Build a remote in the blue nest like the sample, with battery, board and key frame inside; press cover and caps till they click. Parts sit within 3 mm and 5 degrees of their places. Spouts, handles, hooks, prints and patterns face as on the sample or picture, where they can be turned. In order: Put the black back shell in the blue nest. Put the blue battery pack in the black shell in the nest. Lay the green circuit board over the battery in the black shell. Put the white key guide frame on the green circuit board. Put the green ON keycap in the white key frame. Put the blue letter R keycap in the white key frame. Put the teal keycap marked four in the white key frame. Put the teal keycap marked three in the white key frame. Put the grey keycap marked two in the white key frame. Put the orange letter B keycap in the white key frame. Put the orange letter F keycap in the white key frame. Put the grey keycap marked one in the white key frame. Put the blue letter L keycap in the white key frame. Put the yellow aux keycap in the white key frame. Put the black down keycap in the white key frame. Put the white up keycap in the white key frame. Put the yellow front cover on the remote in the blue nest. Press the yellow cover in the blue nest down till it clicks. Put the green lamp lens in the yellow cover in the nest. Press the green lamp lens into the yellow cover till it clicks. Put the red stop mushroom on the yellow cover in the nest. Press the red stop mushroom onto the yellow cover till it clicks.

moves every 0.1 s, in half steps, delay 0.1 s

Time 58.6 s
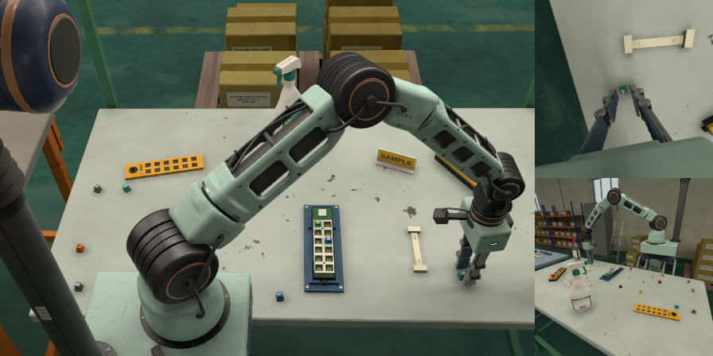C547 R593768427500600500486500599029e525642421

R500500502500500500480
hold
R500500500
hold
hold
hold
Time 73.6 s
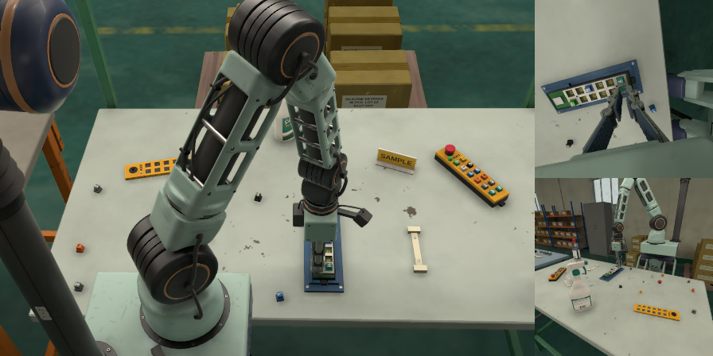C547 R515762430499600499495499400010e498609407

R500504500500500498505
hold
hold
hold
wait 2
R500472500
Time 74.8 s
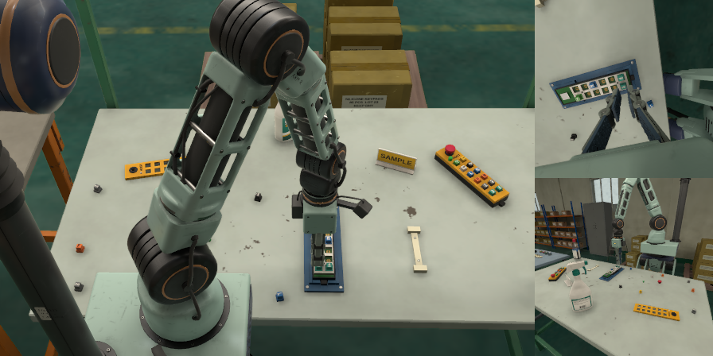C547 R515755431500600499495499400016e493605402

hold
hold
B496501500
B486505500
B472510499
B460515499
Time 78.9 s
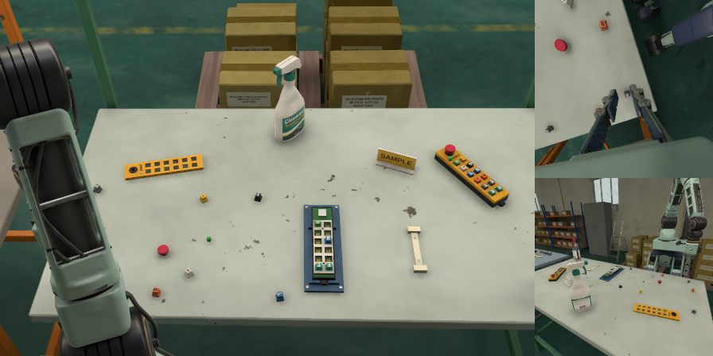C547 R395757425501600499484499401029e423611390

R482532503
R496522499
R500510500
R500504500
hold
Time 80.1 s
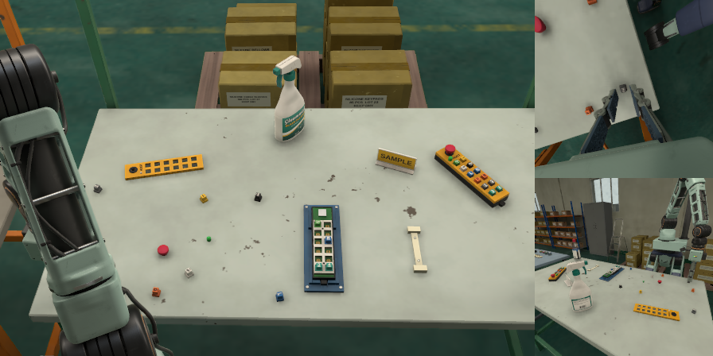C547 R390766425500600499484499401029e417617396

R500512500
hold
hold
R500500500500502500480
hold
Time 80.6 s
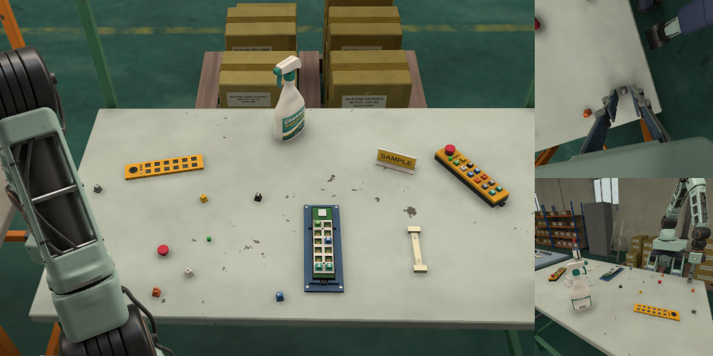C547 R390768425500600499484499401029e416619398

hold
hold
hold
hold
R500500500500500500497
hold
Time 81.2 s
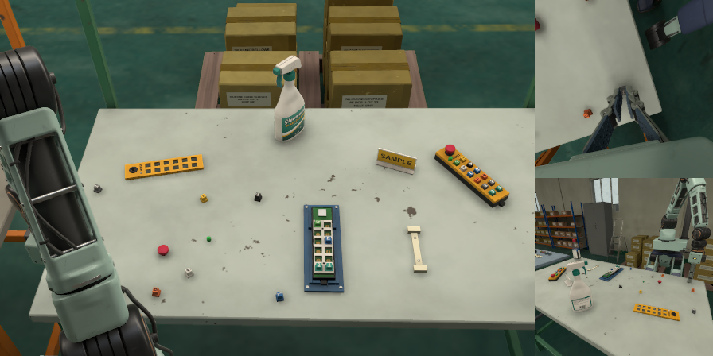C547 R390768425500600499483499401011e415619398

hold
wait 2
R500480500
R502458500
R510436501500504500500
R524426501500510498500
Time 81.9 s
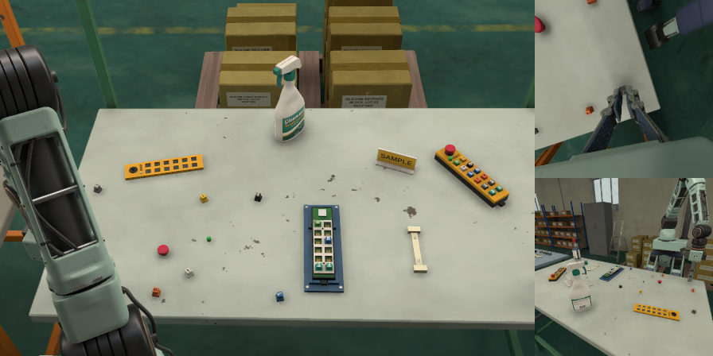C547 R390764426500600499483499401010e418616395

R553438504500520498500
R584458508500528500500
R602480509500534500500
R604494509500534500500
R604500509498534500500
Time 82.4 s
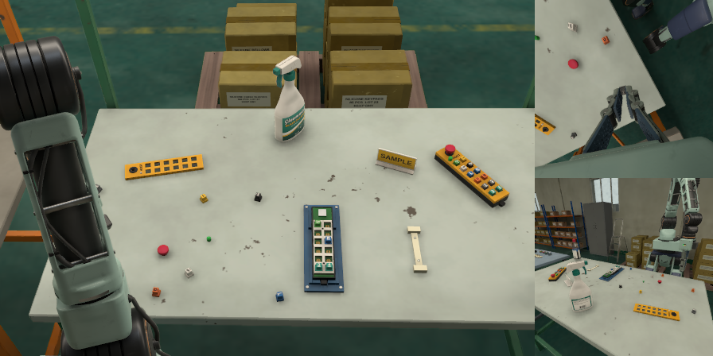C547 R406750427500600500463500407010e430606384

R604502509498534498500e530496496
R606502509500534498500e528496496
R604500509500534498500
R608498508500534498500
R608500508500534498500
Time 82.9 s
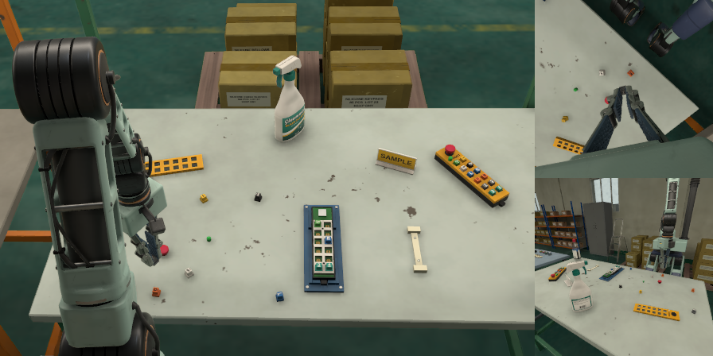C547 R432750429500600499438499421010e440605383

R604500509502534498500
R604500509502534498500
R609500510500534498500
R606500509500534498500
R607500511500534498500
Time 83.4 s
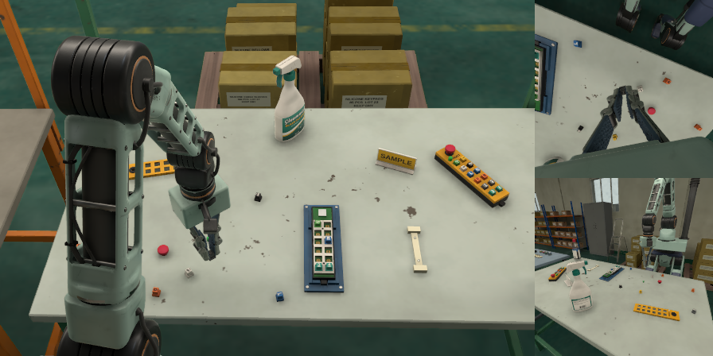C547 R464750431500600499415500448010e451607385

R604500509500532500500
R607500511502534500500
R604500509502534498500
R606500509500534498500
R606502509500534498500
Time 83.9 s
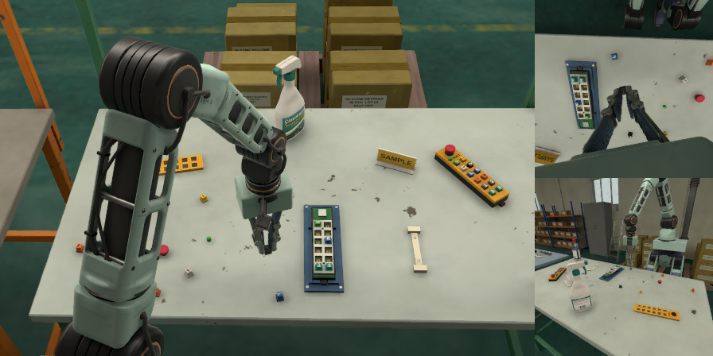C547 R493750434500600500402500478010e463611388

R602506509500530498500
R600512508502526498500
R576530507502516498500
R549544503500508498500
R523540503
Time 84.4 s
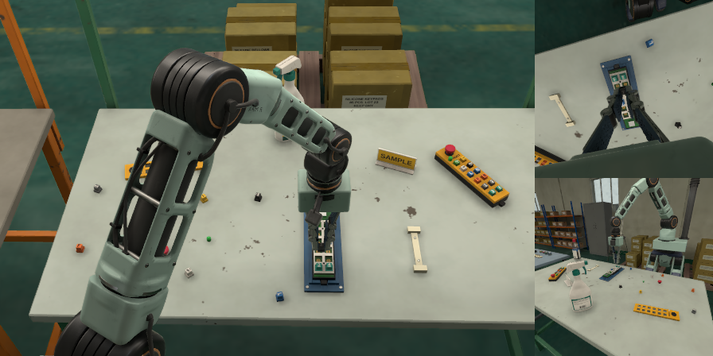C547 R519753436500600499400500503010e475620394

R506528501
R498516500
R498508500502500500500
hold
hold
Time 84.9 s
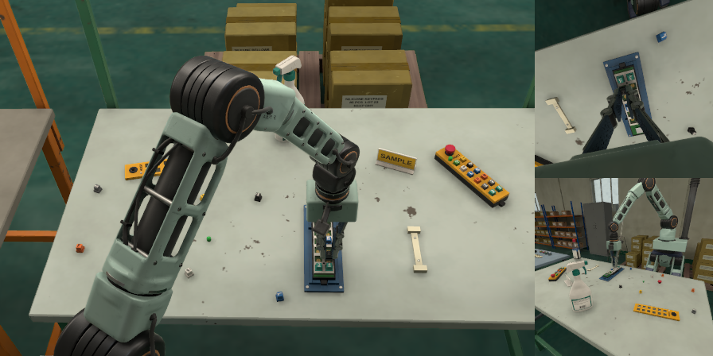C547 R522760437501600499400501504010e479624397

hold
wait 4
R500502500
R500504500
R500504500
R500506500
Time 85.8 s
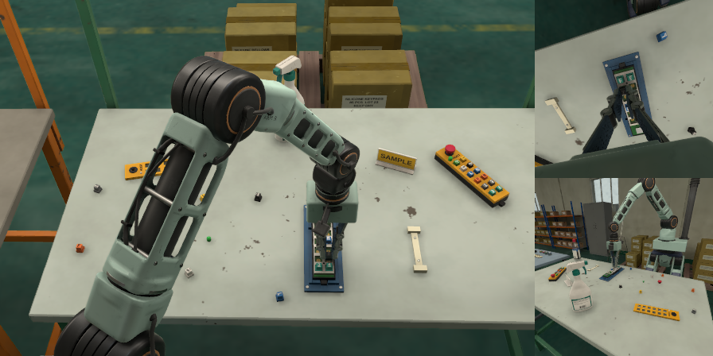C547 R522761436501600500400501504010e479625397

R500508500
R500510500
R502508500
R502504502500500500505
hold
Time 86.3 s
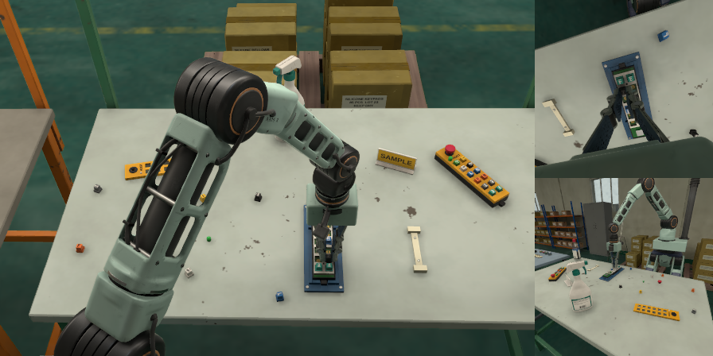C547 R522763436500600500400500504010e480626398

R500500500
hold
R500500500
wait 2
R500480500
R494460499500498500513
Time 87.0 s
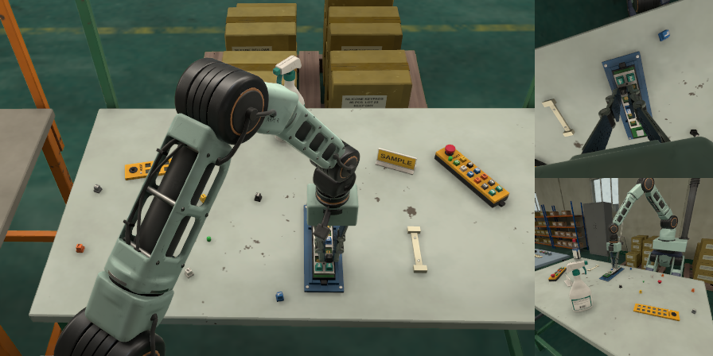C547 R522763436500600500400500504016e480626398

R471450494500492498500
R446452490500482498500
R421466487498468498500
R405486484497458496500
R396498483495452497500
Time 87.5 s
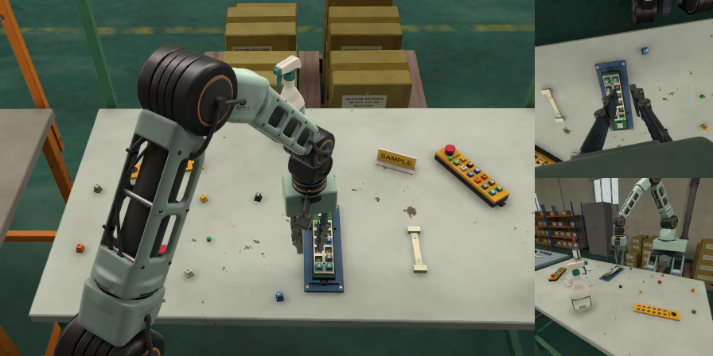C547 R509752434502600500401502486029e471616391

R398500482495452497500
R398500482495452497500
R394500481495452497500
R396500483495454497500
R396502483495452497500
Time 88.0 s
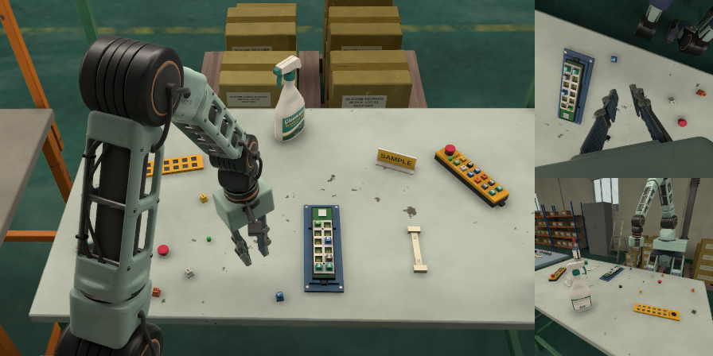C547 R481751429507600498417505444029e457608387

R398500482493452497500
R398500482493454497500
R396500483494452499500
R398502482494454499500
R398504482492452497500
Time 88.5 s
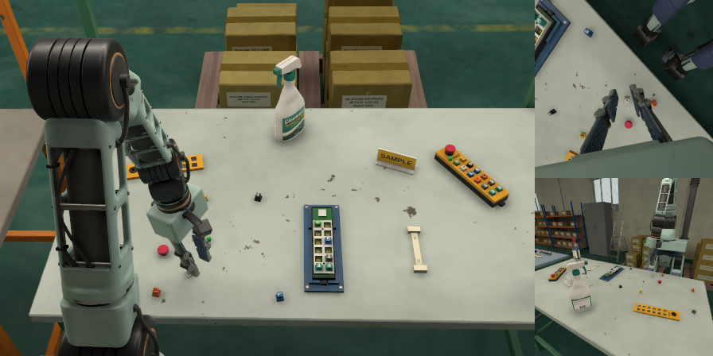C547 R456751425511599498447504416029e444605383

R400510482492454497500
R421530485494464499500e455514523
R444546488496476501500
R469548494498486500500
R488538500
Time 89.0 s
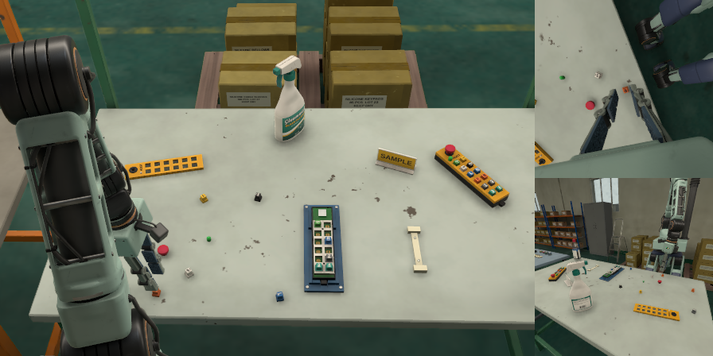C547 R432759421515599497482499402029e431608387

R498522500
R500510500
hold
R500502500
hold
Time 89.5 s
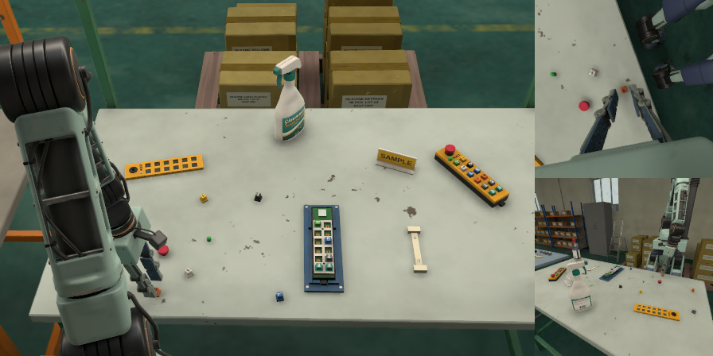C547 R431763421515599497483500401029e428611392

hold
hold
R500510500
R502520500
R502522502
R500516502
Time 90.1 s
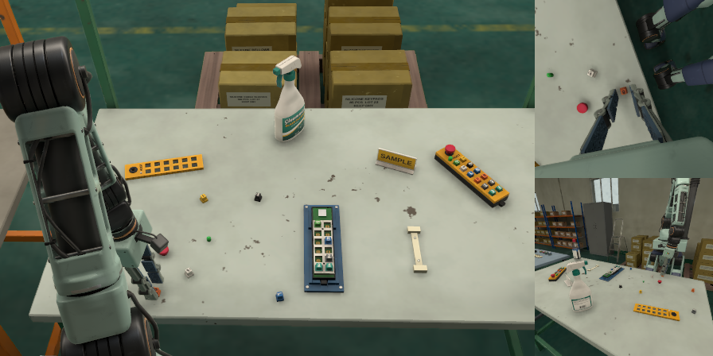C547 R432766421515599497483499401029e427613394

R498510500
R498506500
hold
hold
R500500500500500502480
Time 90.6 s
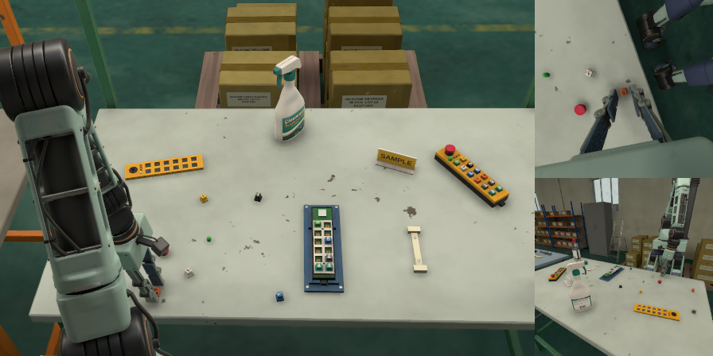C547 R431768421515599497483500401029e426615397

hold
hold
hold
hold
hold
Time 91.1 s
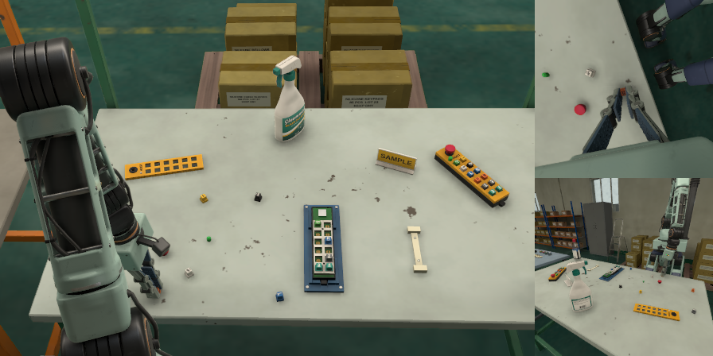C547 R431768421514599497483500401011e427615397

R500500500500500500497
hold
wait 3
R500480500
R502458500500502500500
R510436501500510500500
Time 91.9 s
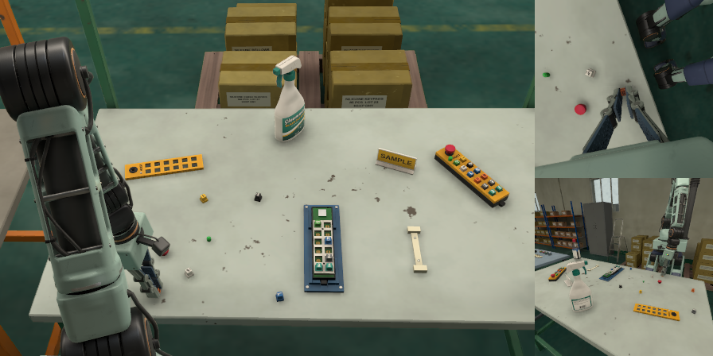C547 R431766421514599497483500401010e427614395

R523426505500520500500
R552436513500530502500
R577458517501540504500
R594480523500544502500
R598494524500544502500
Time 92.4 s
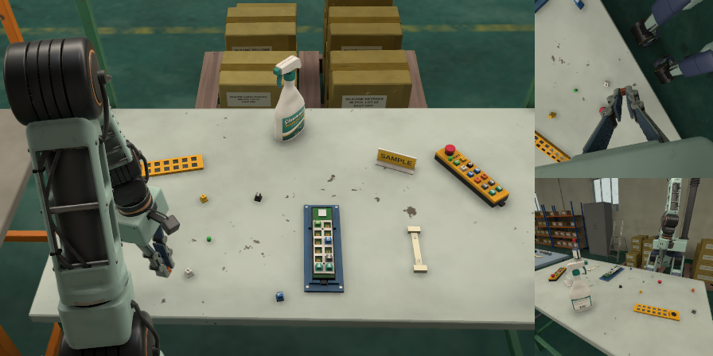C547 R441750423512599495462500408010e438605383

R598502522500544502500
R600500522500544500500
R598500522500544500500
R598500524500544500500
R600502524500544498500
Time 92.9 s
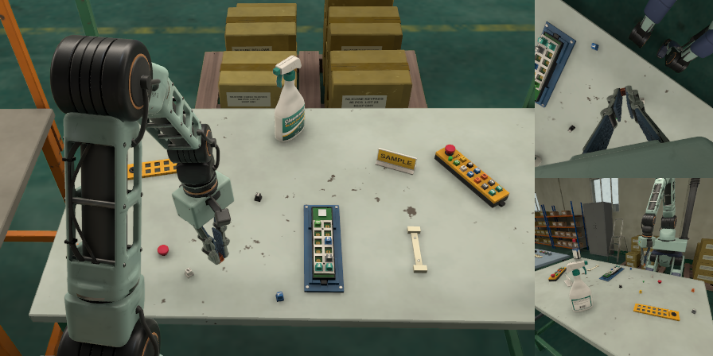C547 R468750429507599491427499431010e450608387

R598500522500544498500
R598500522500544498500
R598500522498542498500
R598500524498544498500
R598502524498544498500
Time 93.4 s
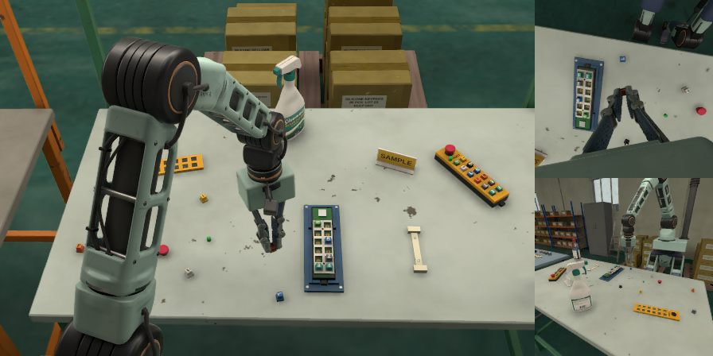C547 R495750436503599487406498467010e462615395

R600506524497542496500
R592512521497538496500
R571530516500526498500
R546544511502514498500
R521542505
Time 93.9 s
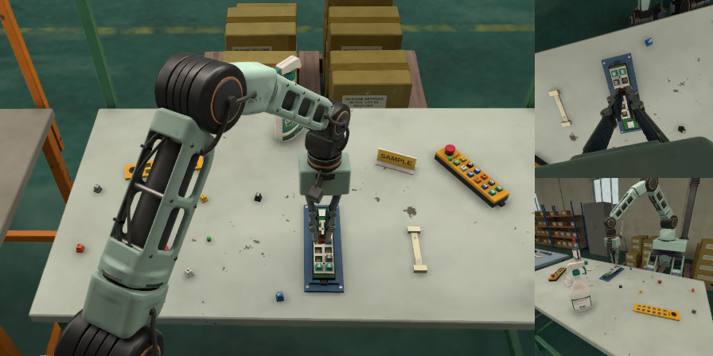C547 R520753441499599484400499502010e474628403

R506528501
R500516500
R498508500500500500500
hold
hold
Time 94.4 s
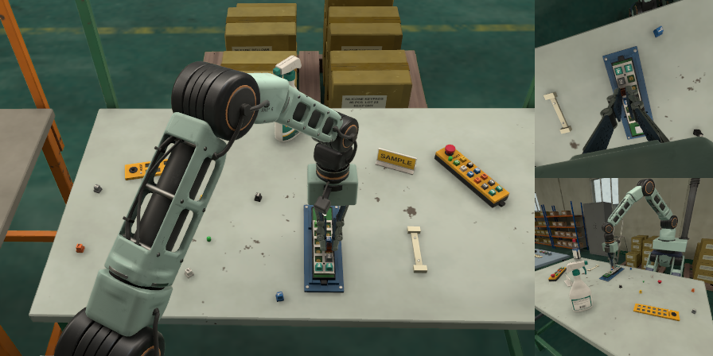C547 R523760442499599485400500504010e477632406

R500500500
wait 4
R500502500
R500504500
R500506500
R500506500
R500508500
